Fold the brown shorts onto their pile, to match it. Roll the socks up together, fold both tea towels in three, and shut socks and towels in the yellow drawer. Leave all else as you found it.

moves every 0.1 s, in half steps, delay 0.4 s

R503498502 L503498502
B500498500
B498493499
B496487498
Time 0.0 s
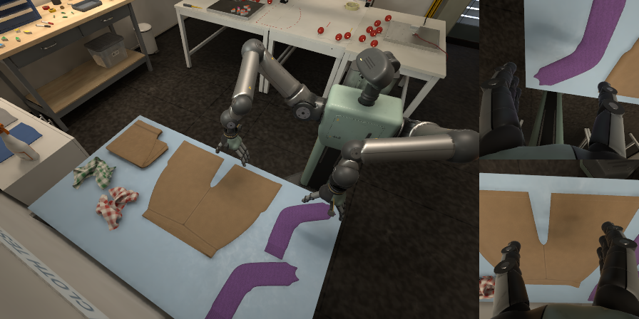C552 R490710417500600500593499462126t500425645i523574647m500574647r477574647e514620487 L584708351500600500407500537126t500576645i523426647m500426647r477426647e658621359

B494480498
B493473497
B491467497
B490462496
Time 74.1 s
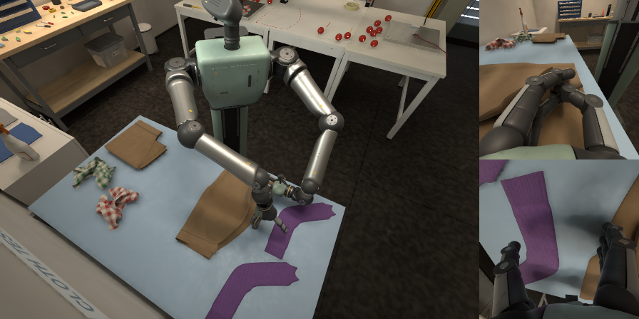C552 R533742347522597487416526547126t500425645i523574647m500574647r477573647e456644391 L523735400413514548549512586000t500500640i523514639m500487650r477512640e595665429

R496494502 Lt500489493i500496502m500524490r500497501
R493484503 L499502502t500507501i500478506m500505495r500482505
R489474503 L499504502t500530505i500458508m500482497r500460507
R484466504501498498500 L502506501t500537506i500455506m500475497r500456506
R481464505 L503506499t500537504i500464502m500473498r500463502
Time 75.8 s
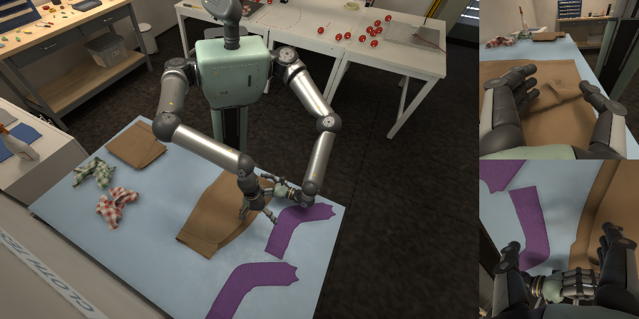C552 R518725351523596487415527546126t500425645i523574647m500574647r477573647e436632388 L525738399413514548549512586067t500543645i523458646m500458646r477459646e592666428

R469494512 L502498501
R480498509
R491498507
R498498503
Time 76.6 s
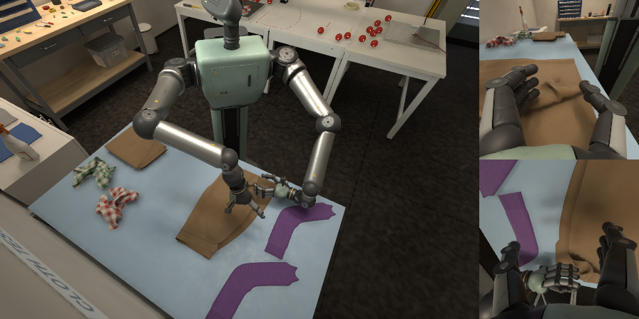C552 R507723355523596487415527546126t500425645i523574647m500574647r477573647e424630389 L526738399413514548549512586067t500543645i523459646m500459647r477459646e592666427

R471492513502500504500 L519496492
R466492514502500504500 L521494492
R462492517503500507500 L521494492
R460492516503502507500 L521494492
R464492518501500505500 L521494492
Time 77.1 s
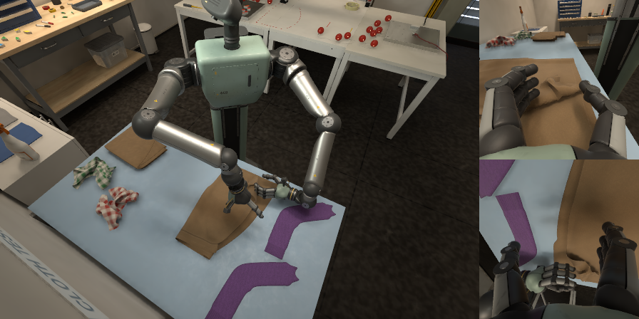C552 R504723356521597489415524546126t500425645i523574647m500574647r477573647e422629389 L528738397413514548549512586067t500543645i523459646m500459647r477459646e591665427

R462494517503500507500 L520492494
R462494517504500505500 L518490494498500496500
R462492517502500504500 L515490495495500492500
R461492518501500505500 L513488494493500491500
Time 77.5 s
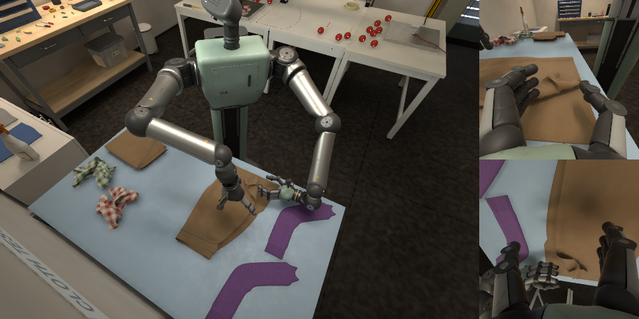C552 R496721359518598490414520547126t500425645i523574647m500574647r477573647e416628390 L533737395413514548549512586067t500543645i523459646m500459647r477459646e591664426

R462494517502500504500 L512486496493500489500
R464494518502500504500 L513482494492500486500
R462494517504500505500 L512480496492500486500
R464494518504500505500 L512478496492500486500
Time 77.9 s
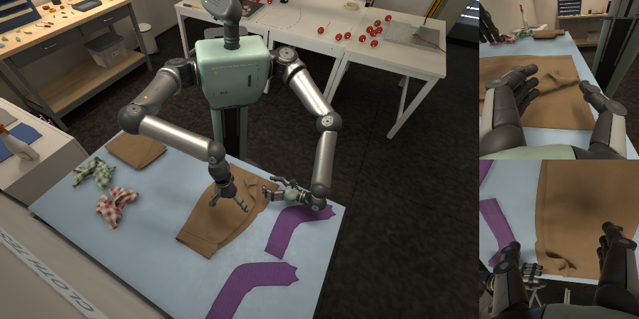C552 R488720363514599492414516548126t500425645i523574647m500574647r477573647e411626392 L537736393414518547550512586067t500543645i523459646m500459647r477459646e592661426

R464494518502500504500 L511476497492500486500
R462494517502500504500 L509474496492500486500
R464494518502500504500 L508472498491500488500
R470494515501500503500e486490508 L504478500495500490500
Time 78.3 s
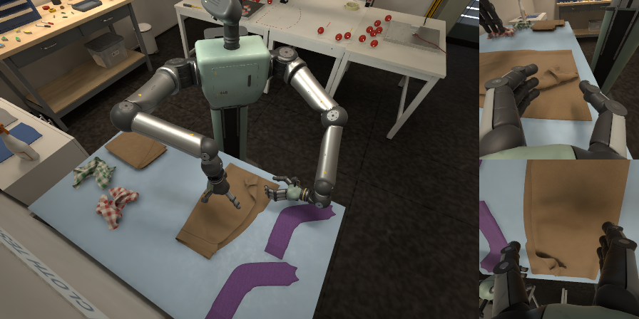C552 R480719366511599494413512548126t500425645i523574647m500574647r477573647e405625393 L540732392416529546551512585067t500543645i523459646m500459647r477459646e596653426

R479496511501500503500 L503484502497500493500
hold
R498498503
hold
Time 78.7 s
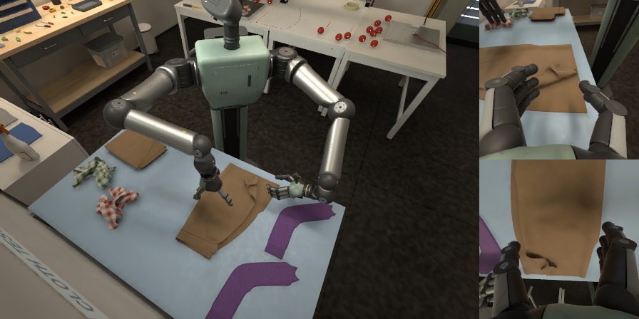C552 R472718369509600496413510548126t500425645i523574647m500574647r477573647e399624396 L542727391419540544552512585067t500543645i523459646m500459647r477459646e600645428

L499498502
hold
Lt500505501i500492501m500495501r500490501
Lt500516503i500474500m500485502r500471500
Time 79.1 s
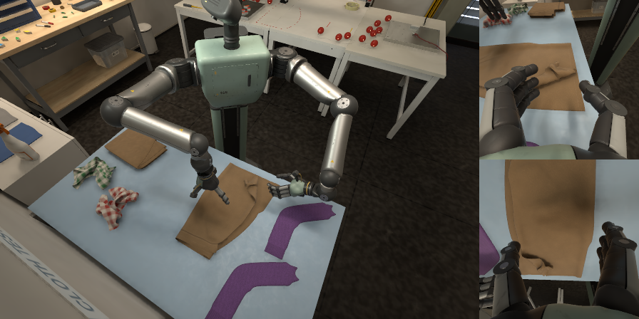C552 R470718370508600496413509548126t500425645i523574647m500574647r477573647e399623396 L542726391420542543552511585067t500543645i523459646m500459647r477459646e601644428

Lt500525502i500451491m500474501r500456494
Lt500527499i500457489m500473499r500452484
Lt500520498i500469486r500472488
Lt500511498i500484489m500491498r500485491
Lt500505498i500488491r500491493
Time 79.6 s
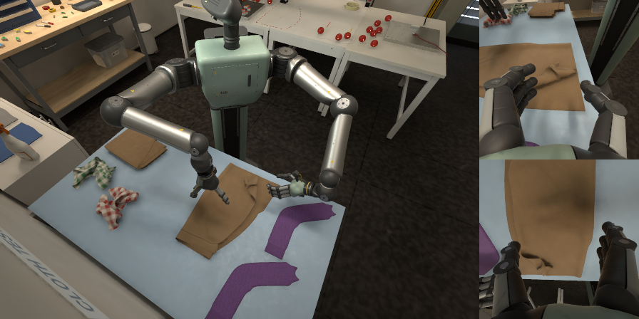C552 R470718370508600496413509548126t500425645i523574647m500574647r477573647e399623396 L542726390420541543552511585093t500555647i523434647m500445649r477433647e601644428

Lr500493494
L498498503498502499500t500500499m500501500
L492498505494504494500t500496500m500505500
L481498508488504488500t500493500m500508500
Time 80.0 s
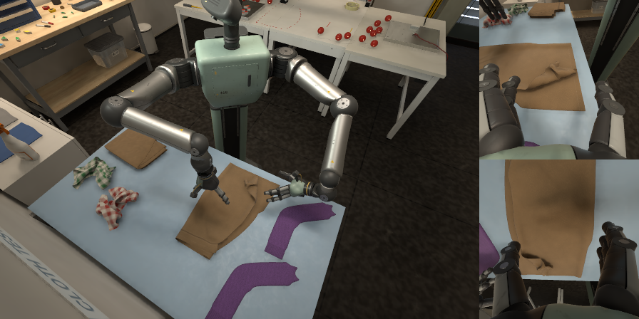C552 R470718370508600496413509548126t500425645i523574647m500574647r477573647e399623396 L542726390420541543552511585126t500574646i523403634m500427647r477403634e601644428

L472496511483506482500t500490500m500510500
L468496514479508480500t500489500m500511500
L466496514476510478500t500491500m500511500
L466498514476510478500t500493500m500511500
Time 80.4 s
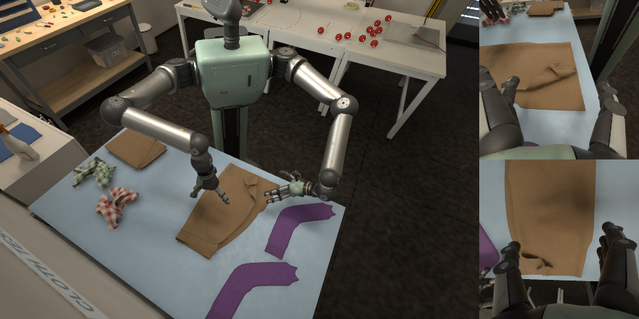C552 R470718370508600496413508548126t500425645i523574647m500574647r477573647e399623396 L540726391423547543554513583122t500571645i523397629m500431647r477398629e601642428

L466498514476510478500t500494500m500511500
L466502517477510477500t500494500m500511500
L465500516477510477500t500493499m500511499
L466502517476510478500t500492499m500511499e485468491
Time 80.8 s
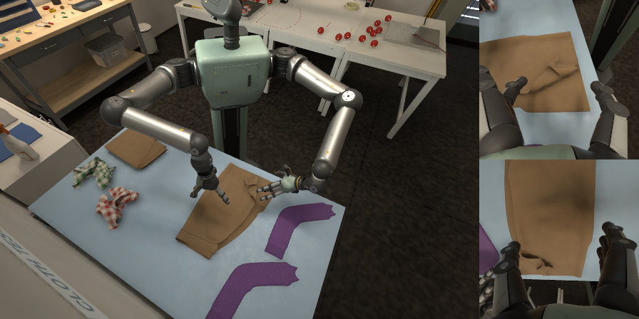C552 R470718370508600496413509548126t500425645i523574647m500574647r477573647e399623396 L533726393435565539562517576097t500560646i523397629m500445647r477398629e604636430

L467502515476510478500t500492499m500511500
L467502515477510477500t500492500m500512501
L466504517478512478500t500491500m500505500
L468506518480514479500t500491500m500505500
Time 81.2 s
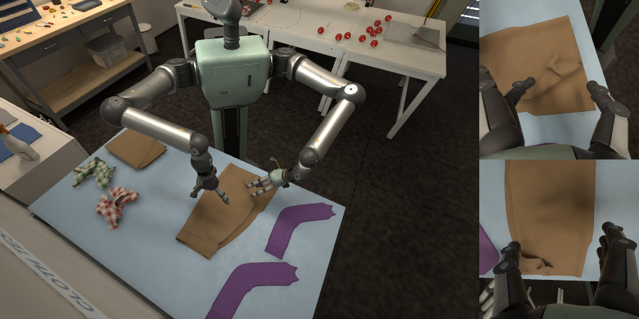C552 R470718370508600496413508548126t500425645i523574647m500574647r477573647e399623396 L527727396448579531570519569080t500554645i523397629m500456646r477398629e602630429

L469510516481516477500t500491500m500503500
L469514516481516477500t500490500m500503500
L468520518481516477500t500497500m500501500
L469522516481516477500t500493499i500502501m500513497r500502502
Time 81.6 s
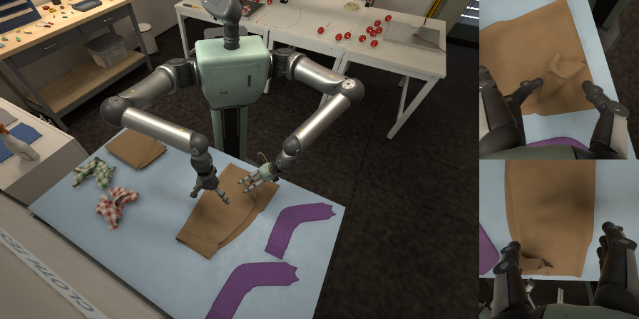C552 R470718370508600496413509548126t500425645i523574647m500574647r477573647e399623396 L520729399464591521578517560060t500545645i523397629m500467647r477398629e595624425

L471524517484518476500t500499500i500501500m500501500r500499500
L471524517483518478500t500496500
L477520514485512482500t500496500
L484514511489508487500i500498498
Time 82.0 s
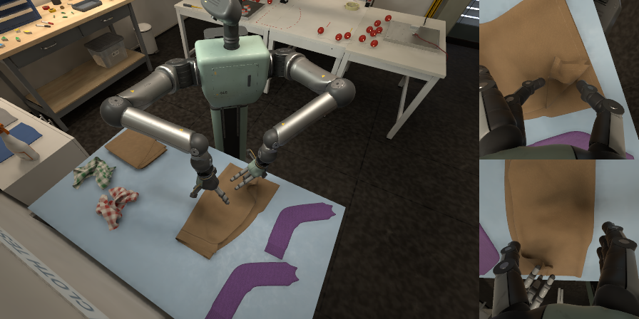C552 R470718370508600496413509548126t500425645i523574647m500574647r477573647e399623396 L513733402485598509588509546047t500537645i523398629m500472646r477398629e581622419

L494506506t500498500
L501502503498502499500i500498498
hold
Li500497498
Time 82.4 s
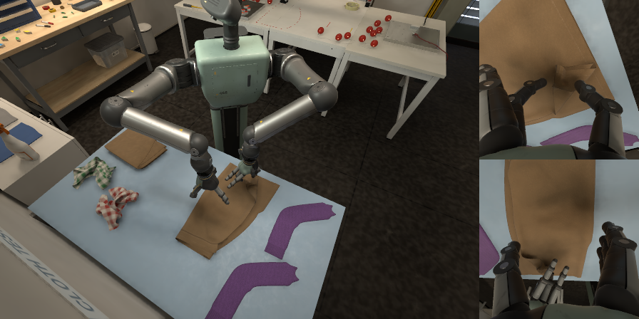C552 R470718370508600496413509548126t500425645i523574647m500574647r477573647e399623396 L508738404500600500593500537044t500532645i523402633m500471647r477397629e566622414

L501498503
Li500496497
L502498504i500495496
hold
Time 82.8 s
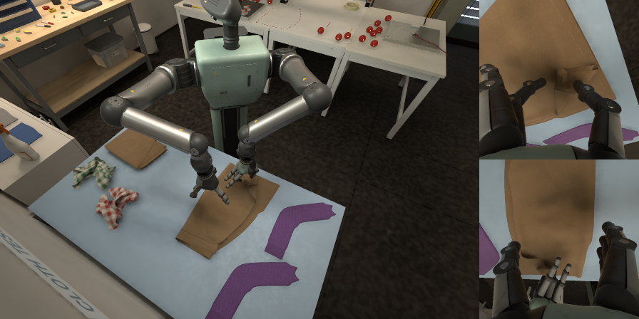C552 R470718370508600496413509548126t500425645i523574647m500574647r477573647e399623396 L508738404500600499593500536043t500532645i523404635m500471647r477397629e565622414

hold
hold
L502506501
L502512501e492506498
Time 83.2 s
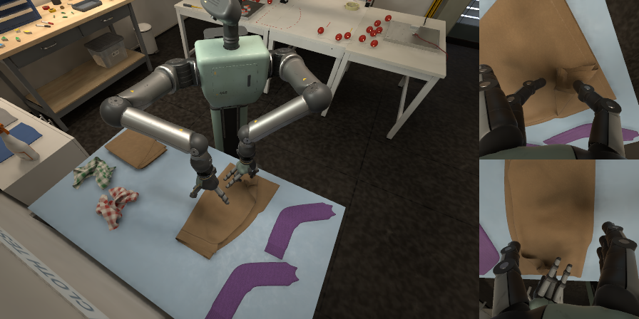C552 R470718370508600496413509548126t500425645i523574647m500574647r477573647e399623396 L508738405500600500593500536043t500532645i523399631m500471647r477397629e566622414

L502518504
L502522504
L501526503502500501500
L500524500
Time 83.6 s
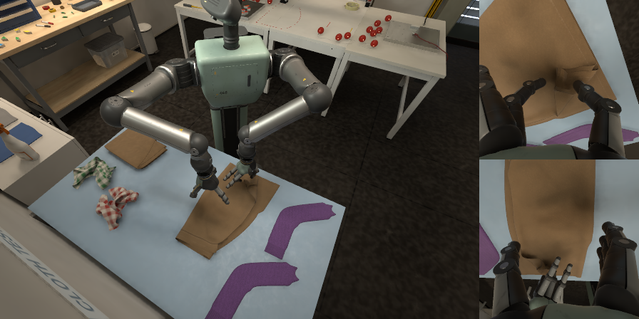C552 R470718370508600496413509548126t500425645i523574647m500574647r477573647e399623396 L508740404500600500593500536043t500532645i523397629m500471647r477397629e565622414

L502518501
L501512503
hold
hold
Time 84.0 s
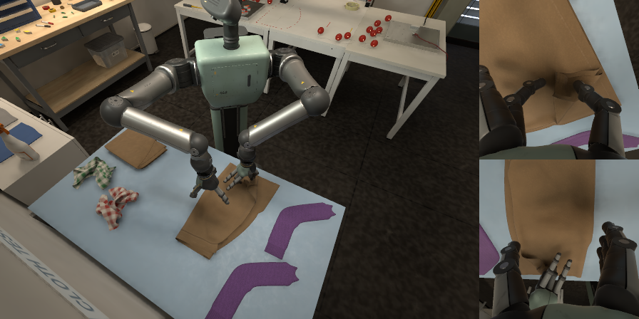C552 R470718370508600496413509548126t500425645i523574647m500574647r477573647e399623396 L508745404500600501593500536043t500532645i523397629m500471647r477397629e564626413

hold
Lt500497500m500503500
Lt500495500m500505500
hold
Lt500495500m500505500
Lt500495500m500505500
Lt500495500m500505500
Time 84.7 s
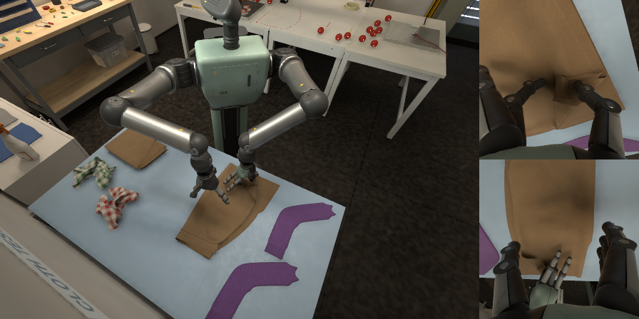C552 R470718370508600496413509548126t500425645i523574647m500574647r477573647e399623396 L508747404500600500593500536041t500531645i523397629m500472647r477397629e564628413

Lt500495500m500505500
Lt500495500m500505500
Lt500495500m500505500
Lt500496500m500505500
